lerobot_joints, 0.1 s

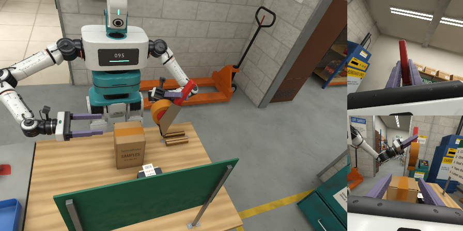R joints 54 65 -66 95 -14 59 -97, 460 -141 1082, 6 100 -5, 100 -6 -1, 84. L joints 39 38 -60 125 -70 -78 -68, 530 199 1256, 78 20 59, -9 -90 43, 22. Torso joints 401. Base. Camera 1149 -168 1793, -65 36 -67, 34 93 17
{"right_j1.pos": 53.5, "right_j2.pos": 65.4, "right_j3.pos": -65.9, "right_j4.pos": 94.5, "right_j5.pos": -13.8, "right_j6.pos": 59.3, "right_j7.pos": -97.3, "right_grip.pos": 66, "left_j1.pos": 39.5, "left_j2.pos": 38.1, "left_j3.pos": -60.3, "left_j4.pos": 124.6, "left_j5.pos": -70.0, "left_j6.pos": -77.7, "left_j7.pos": -68.0, "left_grip.pos": 17, "t1.pos": 401.1, "forward.pos": 0.0, "left.pos": 0.0, "turn_left.pos": 0.0}

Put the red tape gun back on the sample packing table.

{"right_j1.pos": 53.4, "right_j2.pos": 65.5, "right_j3.pos": -65.9, "right_j4.pos": 94.5, "right_j5.pos": -13.8, "right_j6.pos": 59.3, "right_j7.pos": -97.4, "right_grip.pos": 66, "left_j1.pos": 40.0, "left_j2.pos": 45.1, "left_j3.pos": -63.1, "left_j4.pos": 119.5, "left_j5.pos": -75.6, "left_j6.pos": -69.8, "left_j7.pos": -57.4, "left_grip.pos": 0, "t1.pos": 401.6, "forward.pos": 0.1, "left.pos": 0.0, "turn_left.pos": 0.0}
